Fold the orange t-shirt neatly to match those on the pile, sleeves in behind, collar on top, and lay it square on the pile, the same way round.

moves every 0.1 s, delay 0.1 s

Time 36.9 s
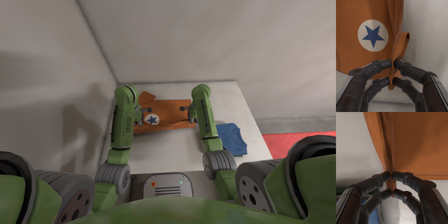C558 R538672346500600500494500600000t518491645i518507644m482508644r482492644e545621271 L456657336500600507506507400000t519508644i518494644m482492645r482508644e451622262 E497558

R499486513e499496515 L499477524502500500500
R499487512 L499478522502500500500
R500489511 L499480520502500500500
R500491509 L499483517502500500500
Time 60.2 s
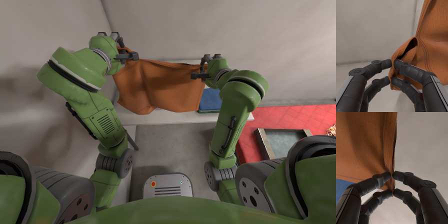C558 R537580353495542591497409542001t518492644i518508645m482509645r482493643e546622261 L456559350495534594502594466000t519508644i518493644m482491646r482507644e455612270 E497558

R498514510 L497513508
R498514510500501500500 L497513508499500500500
R499514512 L498514511499500500500
R499514514499500500500 L498514514498500500500
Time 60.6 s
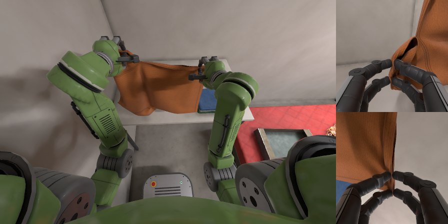C558 R536586358495542590498409542001t518492644i518508645m482509645r482493643e546624260 L455565354495536593502593464000t519508644i518494644m482491646r482507644e454615270 E497558

R499514515 L499514515498500500500
R499515516498500500500 L499514516498500500500
R499514516 L499514516498500500500
R499514516498500500500 L498514516498500500500
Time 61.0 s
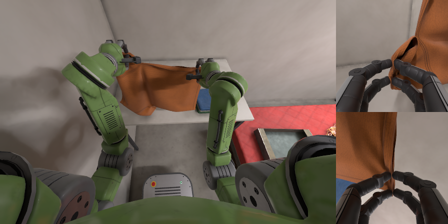C558 R536592365495545589497411545001t518492644i518508645m482509645r482493643e545625263 L454571361495539592502592461000t519508644i518494644m482491646r482507644e453617272 E497558

R499514515 L499514515498500500500
R499514515499500500500 L499515515498500500500
R499514516499500500500 L499514515498500500500
R499514516498500500500 L498514516498500500500
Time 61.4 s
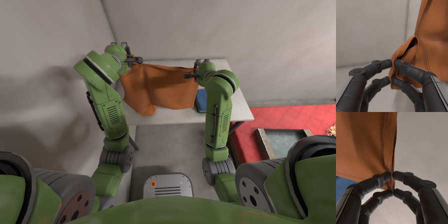C558 R535598372495547588497412547001t518492644i518508645m482509645r482493644e545626266 L454578368495542591502591458000t519508644i518494644m482491646r482507644e453619274 E497558

R499514516 L498514516498500500500
R499514516499500500500 L499514516498500500500
R499514515499500500500 L499514515498500499500
R499514515498500500500 L499515515
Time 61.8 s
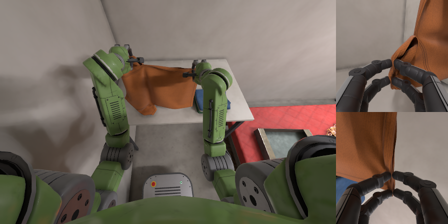C558 R535605379495549587497413549001t518492644i518508645m482509645r482493644e545627269 L453584375495545589502589455000t519508644i518494644m482491646r482507644e452620277 E497558

R499515515 L499513515499500500500
R498513516499500500500 L499514516498500500500
R499514516499500500500 L499514516498500500500
R499514516498500500500 L498514516498500500500
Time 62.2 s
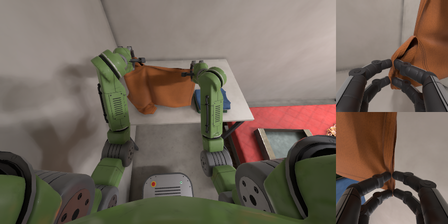C558 R534611386495551586497414551001t518492644i518508645m482509645r482493644e545627273 L453591382495548588503588452000t519508644i518494644m482491646r482507644e452621280 E497558

R499514516 L498514516498500500500
R498514515499500500500 L499514515498500500500
R499514515499500500500 L499514515498500500500
R499514515498500500500 L499514515498500500500
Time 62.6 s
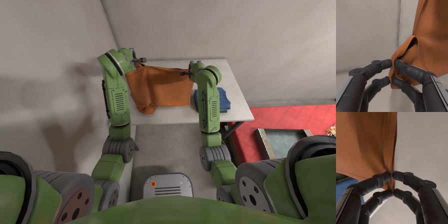C558 R534617393495553584497415553001t518492644i518508645m482509645r482493644e544626276 L452596388495551586503586450000t519508644i518494644m482491646r482507644e452621282 E497558

R499514516 L499514516498500500500
R498514516499500500500 L499514516
R499514516499500500500 L499514516498500500500
R499514516498500500500 L499514515498500500500
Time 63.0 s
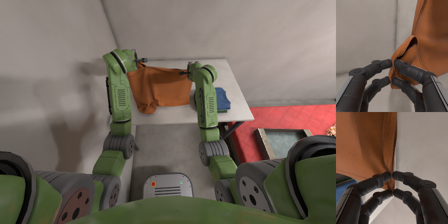C558 R533623400496556583497417556001t518492644i518508645m482509645r482493644e544626281 L452603396495553584503585447000t519508644i518494644m482491646r482507644e452621285 E497558

R499514515 L498513515498500500500
R498513515499500500500 L498514515
R499514515499500500500 L499514516498500499500
R499514516498500499500 L499514516498500499500
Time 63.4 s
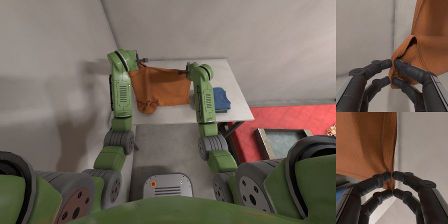C558 R533630407496558582497418558001t518492644i518508645m482509645r482493644e543625285 L451609403495556583503583444000t519508644i518493644m482491646r482507644e451620289 E497558

R499514516 L499513516498500500500
R498514516499500500500 L499514515498500500500
R499514515499500500500 L499514515498500500500
R499514515498500500500 L499514515498500500500
